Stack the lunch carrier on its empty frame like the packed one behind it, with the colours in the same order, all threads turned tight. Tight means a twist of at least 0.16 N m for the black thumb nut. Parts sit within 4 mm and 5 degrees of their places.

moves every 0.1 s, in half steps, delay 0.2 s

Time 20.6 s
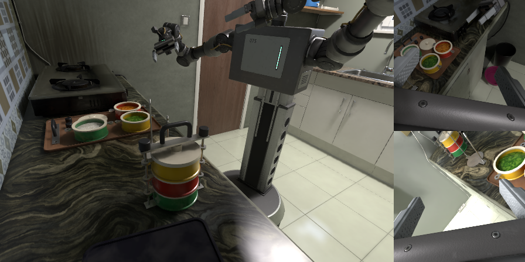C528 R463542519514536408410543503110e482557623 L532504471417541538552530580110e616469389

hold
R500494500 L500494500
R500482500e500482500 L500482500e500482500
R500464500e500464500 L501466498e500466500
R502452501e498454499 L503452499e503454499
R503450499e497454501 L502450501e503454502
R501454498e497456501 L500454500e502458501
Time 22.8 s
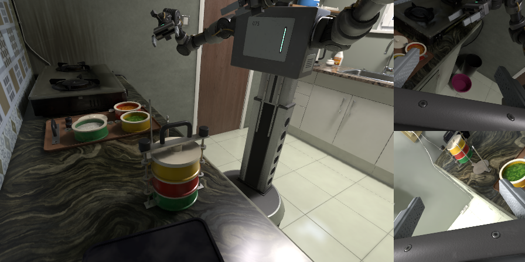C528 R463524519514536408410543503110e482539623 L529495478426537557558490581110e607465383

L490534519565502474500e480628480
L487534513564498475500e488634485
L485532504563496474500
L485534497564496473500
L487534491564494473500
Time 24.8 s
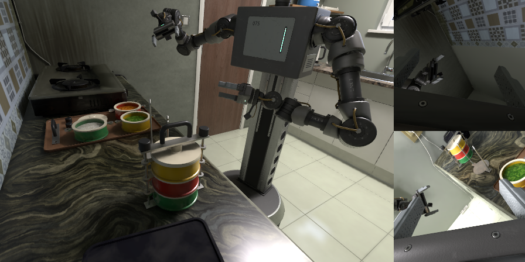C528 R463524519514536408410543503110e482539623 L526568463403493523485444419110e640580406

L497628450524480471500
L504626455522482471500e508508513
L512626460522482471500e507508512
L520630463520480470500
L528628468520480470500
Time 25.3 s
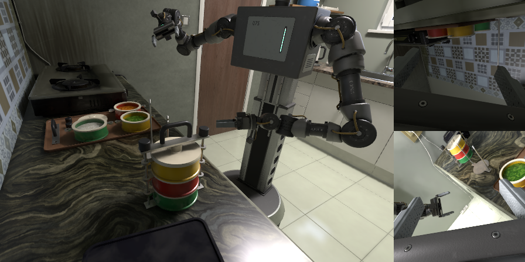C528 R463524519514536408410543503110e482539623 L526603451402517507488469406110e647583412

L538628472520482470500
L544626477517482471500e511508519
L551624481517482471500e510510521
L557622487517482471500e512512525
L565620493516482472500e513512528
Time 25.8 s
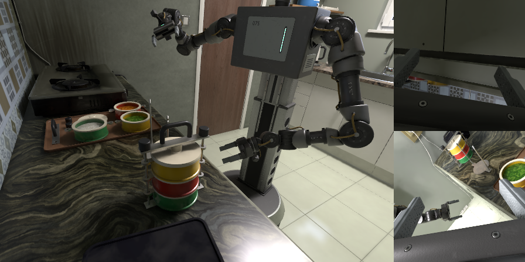C528 R463524519514536408410543503110e482539623 L535637443410542495500488401110e650586418

L571614494514482471500e513510528
L578612499514482471500e514510529
L583608502514482471500e513510528
L588602508512482472500e513510528
L592598513512484472500e513510530
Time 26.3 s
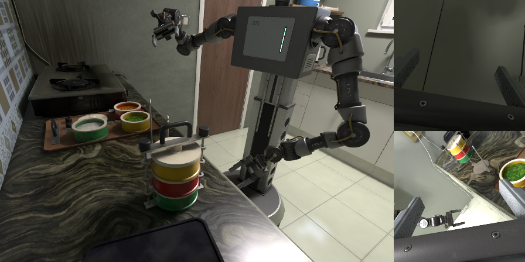C528 R463524519514536408410543503110e482539623 L554669441425565489515501401110e654589425

L597594516512484472500e515508532
L602588517512484472500
L607584523512484472500
L608578526510484471500
L610570530510484471500
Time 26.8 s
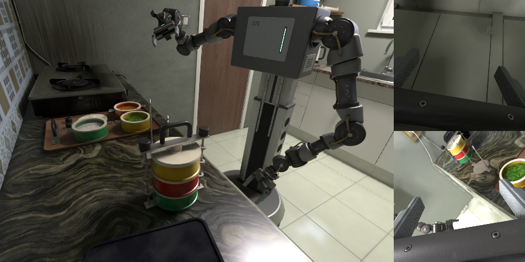C528 R463524519514536408410543503110e482539623 L580695445446584487531506405110e658592434

L615564533510484471500
L618558535510486471500e513504530
L619552538509488472500e510504528
L617548537507488471500e509504530
L612542538508488474500e506506535
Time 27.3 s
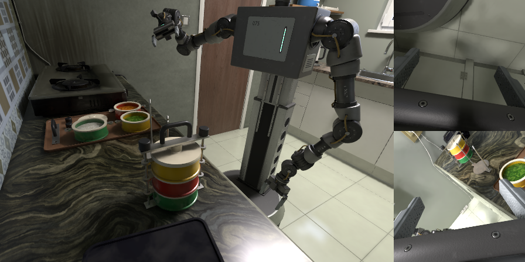C528 R463524519514536408410543503110e482539623 L611713453472596490546504411110e662593443

L593534533507488478500e502504530
L568524524504492483500
L537514513502496489500
hold
hold
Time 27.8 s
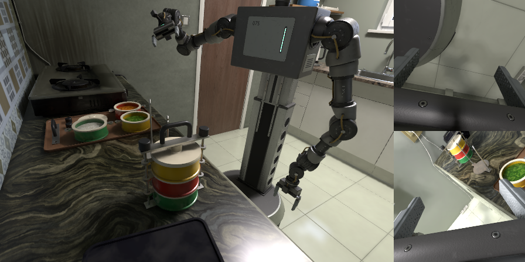C528 R463524519514536408410543503110e482539623 L635722462492599493554498416110e663595451

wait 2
L500500500
hold
R501502496
R501504491501500498500e494504494
R501504488501500496500e491506489
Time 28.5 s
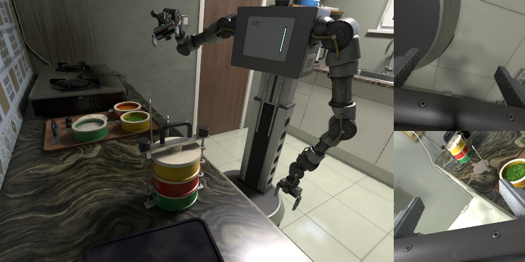C528 R463524519514536408410543503110e482539623 L635722462493600494554498416110e663595452

R498506484501500496500e490506486
R499510480502500494500e488506485
R501510477502502494500e486508481
R502512472502502494500e482508476
R502512468504500493500e479506474
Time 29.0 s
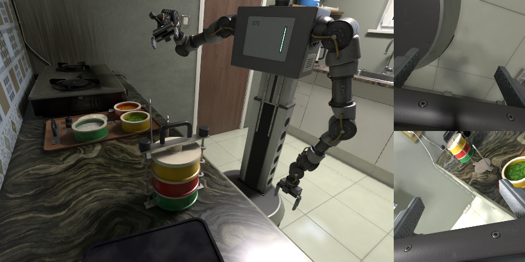C528 R463526515515536408412547504110e480540620 L635722462493600494554498416110e663595452

R503514463504500493500e475506469
R504514462504500493500e474506466
R506516458506500492500e474504466
R507516457507500493500e471498461
R508516455508500496500e471496461
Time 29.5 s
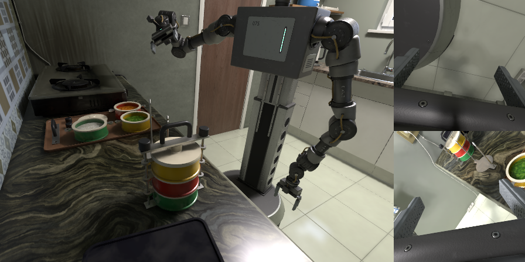C528 R463530505517538409415552506110e474542612 L635722462493600494554498416110e663595452

R509514453509500497500e468492457
R510514452509500497500e467488456
R509516453511502498500
R509516453513502499500
R508514455513502502500e468472455
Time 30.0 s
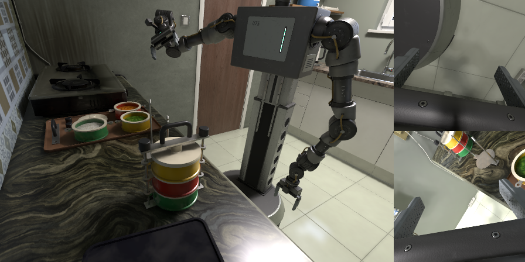C528 R466535493519545413417555510110e466540601 L635722462493600494554498416110e663595452

R506516458515504503500e468464457
R504516464516504506500e470462458
R503514466514504507500e472458460
R498514470516506508500e474452463
R492514476515508510500e478452461
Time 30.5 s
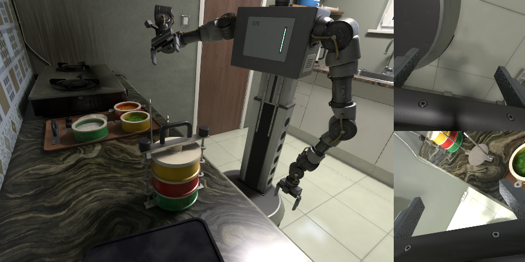C528 R467539481515557419416551520110e457533589 L635722462493600494554498416110e663595452

R489512481514510512500e481452471
R484510485516510513500e482446473
R479508491514512514500e485444476
R474506495513512516500e488446478
R472504498513512516500e490450479
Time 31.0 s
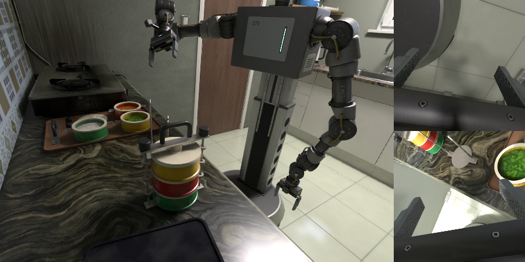C528 R464542475503569427414539533110e451520580 L635722462493600494554498416110e663595452

R469502503512514515500e493446481
R467500507511514517500e494448487
R465496510511514517500e498448492
R465494513509514516500e500450493
R464492514507514514500e502454497
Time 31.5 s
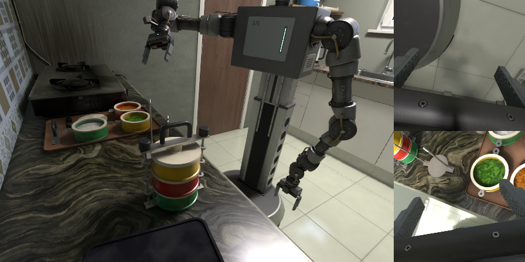C528 R456543476483575436415521548110e448506575 L635722462493600494554498416110e663595452

R466492516506512513500e504462498
R467492517506512513500e504466498
R470490516504512512500e504466501
R474490514503510509500e504470501
R480492513503508509500e503478499
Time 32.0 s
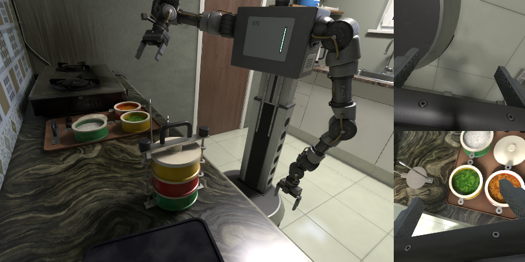C528 R446541480466576444419507559110e449494575 L635722462493600494554498416110e663595452

R482492512503506507500e504482498
R486494510502504504500e503486502
R488496507502504504500e502490501
R495498504501502503500
hold
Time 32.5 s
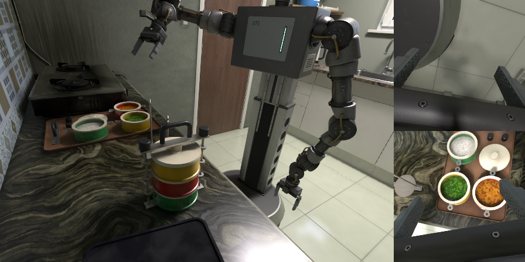C528 R441539483458575448423501564110e450488575 L635722462493600494554498416110e663595452

hold
hold
B502500500
B511500500
B524500500
B537500500
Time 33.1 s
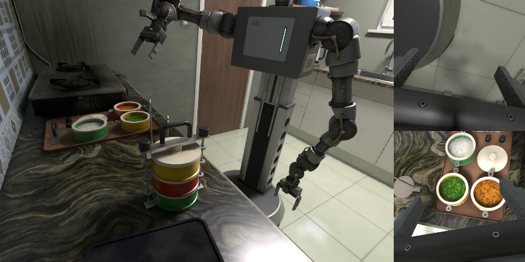C528 R441538484457574449423500564110e450488575 L635722462493600494554498416110e663595451

B548500500
R493506493 B556500500
B559500501
B560500501
B558500500
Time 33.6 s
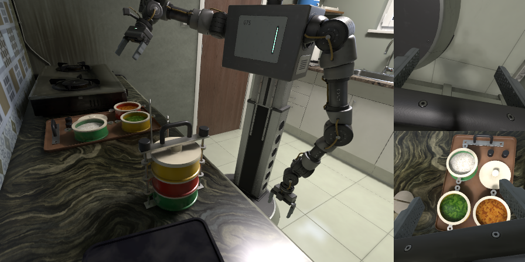C528 R426539468457574449423500564110e435488560 L620722446493600494554498416110e648595436

B551500500
B540500500
B528500500
B514500500
hold
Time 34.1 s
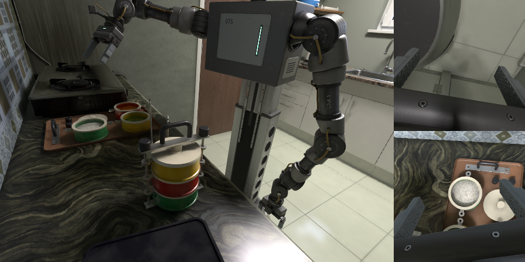C528 R404539446458575449423500564110e414488539 L599722426493600494554499416110e627595416

hold
hold
hold
hold
hold
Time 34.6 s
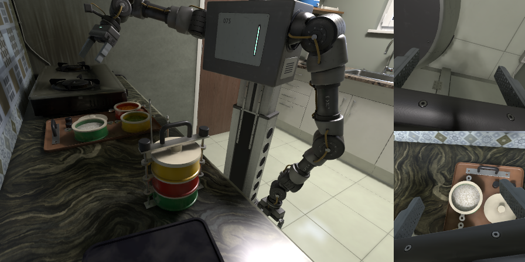C528 R403538445457574448423500564110e412488537 L598722424493600493554498416110e625595413

hold
hold
hold
hold
R491520499499498497460
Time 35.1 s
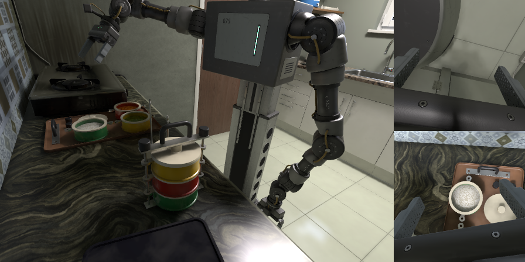C528 R403538445457574448423500564110e412488537 L597722423493600494554498416110e625595413

R484540499497496493460e501524524
R475562498497494491460
R468578498496490488460
R464588496496490485460
R464588496494490484460
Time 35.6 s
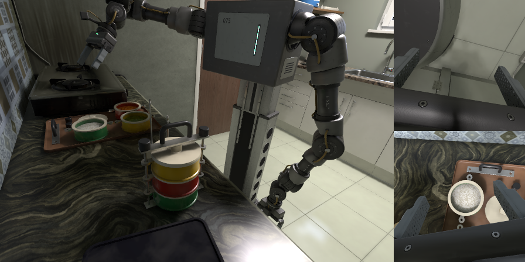C528 R400546444462575447421504562087e412493540 L597722423493600494554498416110e625595413

R464590496494490484469
R465588498494490487500
R466586497494490487500
R469578496494490487500e498528492
R476564496495492489500
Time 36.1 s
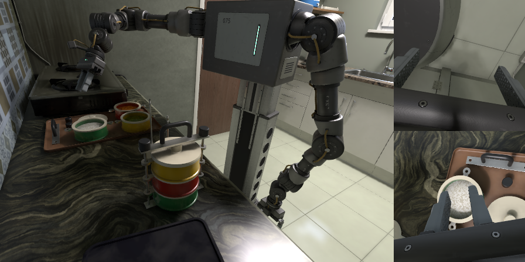C528 R390570443478577441418518554028e412507545 L597722423493600494554498416110e625595413

R482542498497496493500
R493522500499498497500
hold
hold
hold
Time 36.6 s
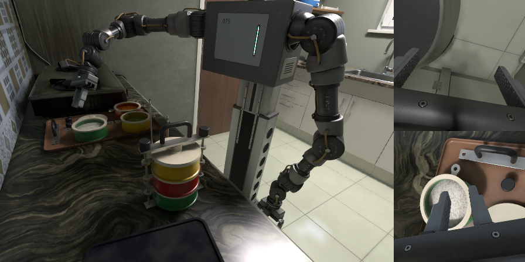C528 R384585443488577437416526548028e412512543 L597722423493600494554498416110e625595413

R503524499
R504548498
R502558497
R501556496
R500550493
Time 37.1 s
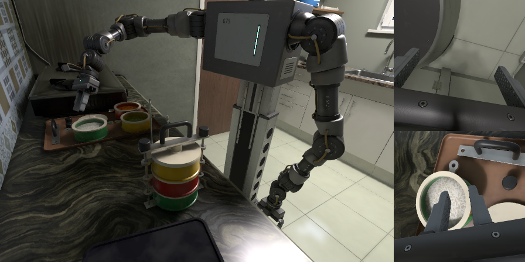C528 R385590443488577437416526548028e412515542 L597722423493600494554498416110e625595413

R499538490
R500520493
hold
hold
hold
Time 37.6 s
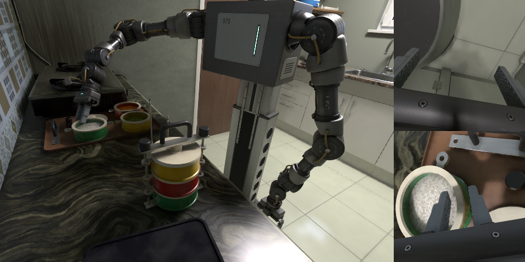C528 R385601441488577437416526548028e412521538 L597722423493600494554498416110e625595413

R500500500
R500500500500498500473
hold
hold
hold
hold
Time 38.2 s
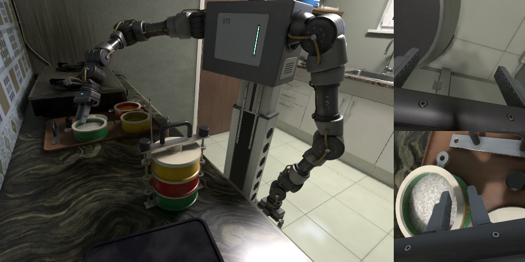C528 R385601441488577437416526548018e412520538 L597722423493600494554498416110e625595413

hold
R500496500
R500482500498500499500
R500462500
R501440498
R502432501
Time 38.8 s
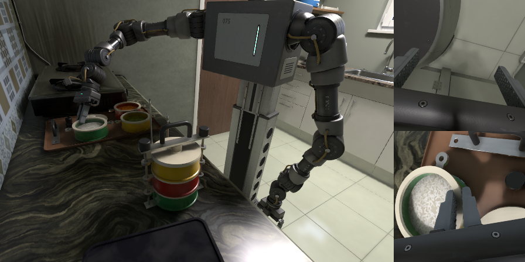C528 R385600441488577437416525548010e412520538 L597722423493600494554498416110e625595413

R502438501
R500454500
R500476500
hold
hold
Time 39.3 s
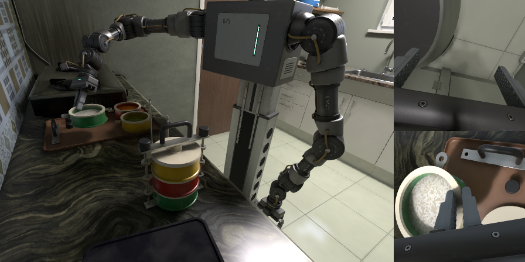C528 R385586441488577437416526547010e412514541 L597722423493600494554498416110e625595413

R514484490498492499500
R529470478498482499500e494482484
R545456465498474499500
R555450460498468499500
R560446456500462500500
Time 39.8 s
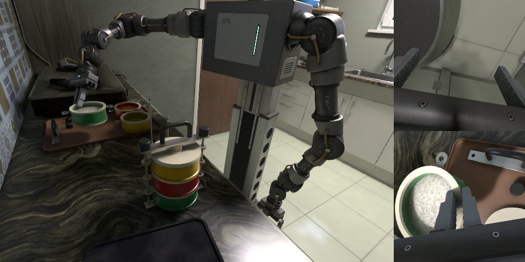C528 R387582439492577436413526542010e411512540 L597722423493600494554498416110e625595413

R560442456500462500500
R559442458498464499500
R559444458498462499500
R559446458498462499500
R561448459499464497500
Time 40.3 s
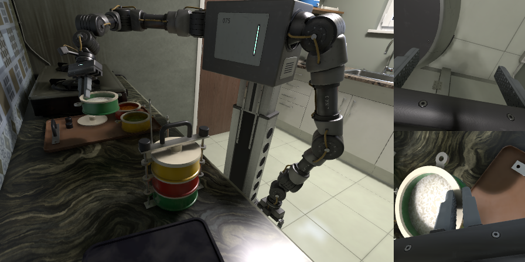C528 R403568427513577437404525511010e409505531 L597722423493600494554498416110e625595414

R564452458501462498500e499466440
R565458459500462500500e503464437
R567464460500464500500
R570470463498462499500
R573478462498462499500
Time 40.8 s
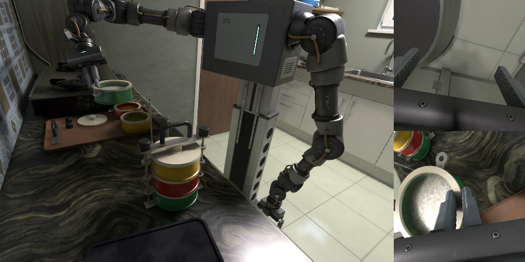C528 R419555416534577446406526477010e409497516 L597722423493600494554498416110e625595413

R573484462500464500500
R576490464501464498500
R579494464501462498500
R581498465501462498500
R580500467501464498500
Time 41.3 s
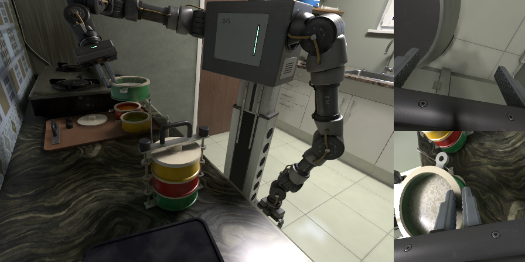C528 R439550406551577461420525446010e412491497 L597722423493600494554498416110e625595413

R577502467500464500500
R574500468500466500500
R560500475501472498500
R542500484501480498500
R519498493
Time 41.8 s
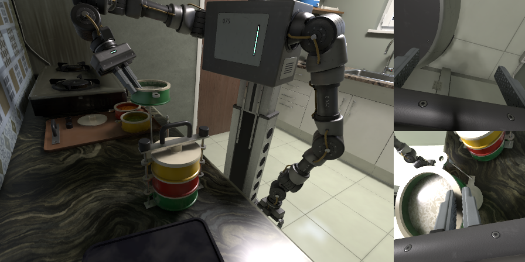C528 R460551396561577480443525422010e421488475 L597722423493600494554498416110e625595413

R506498499
hold
hold
R499520502501498498500
R501540503
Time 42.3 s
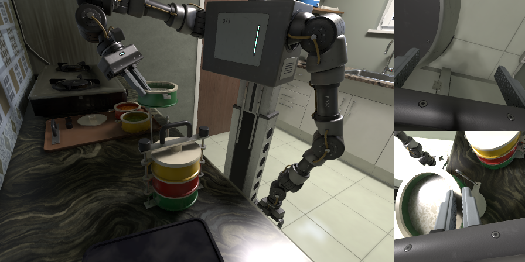C528 R465551394563577486450525417010e424487469 L597722423493600494554498416110e625595413

R501550503
R498548503
R498540503
R499528502
R502520501502500501500
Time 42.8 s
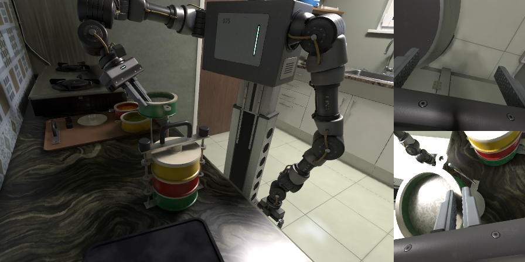C528 R465561394563576487451526417010e424493468 L597722423493600494554498416110e625595413

R502514501
R502508501
hold
hold
hold
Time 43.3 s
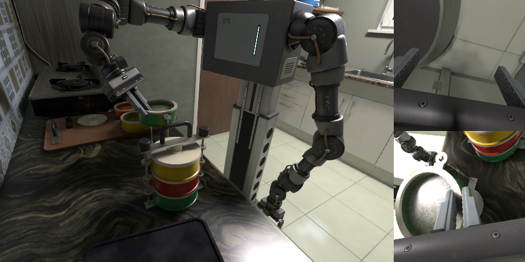C528 R465567394562577487451526417010e424496467 L597722423493600494554498416110e625595413

hold
R500518500
R499540502
R499558502
R500566500
R500570500
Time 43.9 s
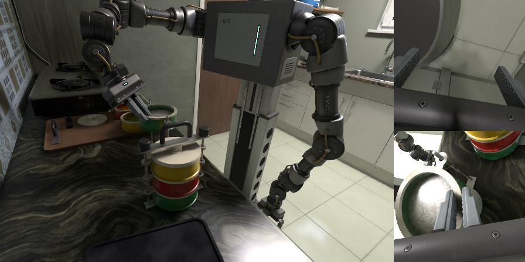C528 R465573394562577487451525417010e424499466 L597722423493600494554498416110e625595413

R500570500
R502570501
R502568501
R499554502
R499540502
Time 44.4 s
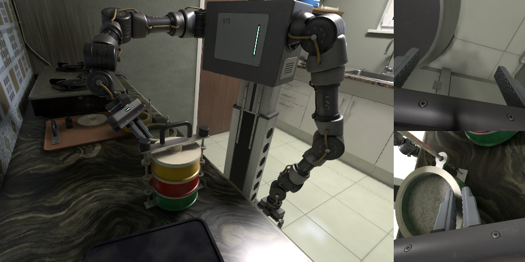C528 R465592394563577487451526417010e426510463 L597722423493600494554498416110e625595413

R500526500
R502516501
R502506501
hold
hold
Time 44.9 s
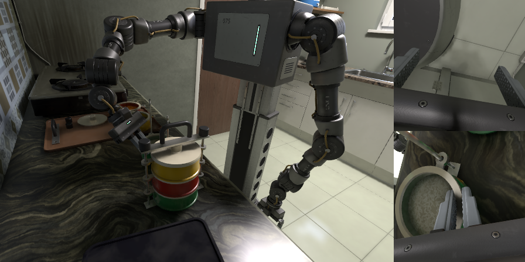C528 R465601394562577487451526417010e428517461 L597722423493600494554498416110e625595413

R500500500500500500517
hold
hold
hold
R499496502
R493476503
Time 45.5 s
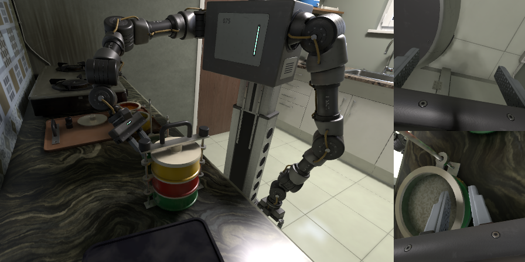C528 R465601394562577487451525417027e428517461 L597722423493600494554498416110e625595413

R484452506502504501500
R472438520504522505500
R461438534505540511500
R455450547504556515500
R453462553506566516500
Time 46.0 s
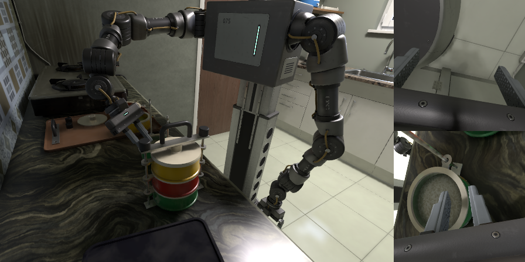C528 R462593395560578484445526421027e423512467 L597722423493600494554499416110e625595413

R454470556506572516500
R456478555508570517500e476476583
R456486559507570519500
R455492564507570519500
R456500569508570517500
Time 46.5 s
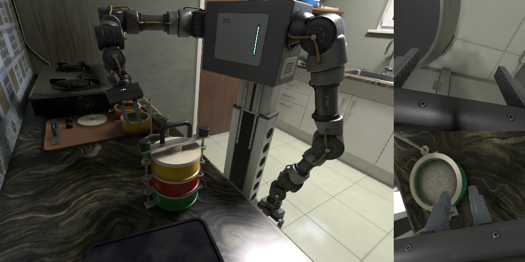C528 R450583410530587461407517468027e411507494 L597722423493600494554498416110e625595413

R455508571508572517500
R457514572509572518500
R459516573509572518500e510468459
R462516576509572518500e520444434
R461514577509572518500e534428410
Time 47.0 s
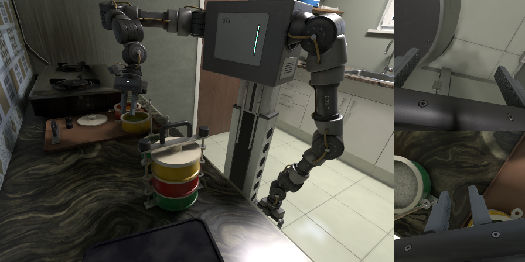C528 R438583429487591461406501533027e410502501 L597722423493600494554498416110e625595413

R460514579508570520500e550422392
R459512583508572520500e561434387
R458510585511574519500e554464404
R462510583511572519500e550482418
R465512582509572518500e538500439
